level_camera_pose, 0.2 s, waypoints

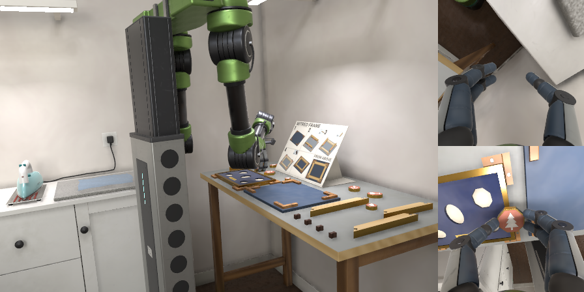R 167 359 1577, 0 100 0, 32 0 -95, 39, tips 0 -28 145, 12 28 147, -12 28 146. L -314 350 1946, 0 100 0, -90 0 44, 50, tips 0 34 145, 12 -33 147, -12 -33 147. Base. Camera 1292, -1 15 99, 100 6 0
R542590644500600500532500405039t500500500i500500500m500500500 L422588736500600500410500544050t500500500i500500500m500500500 B500500500

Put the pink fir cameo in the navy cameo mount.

R542590644500600500532500405024t500511497i500489498m500491498 L422587736500600500410500544050 B518524529
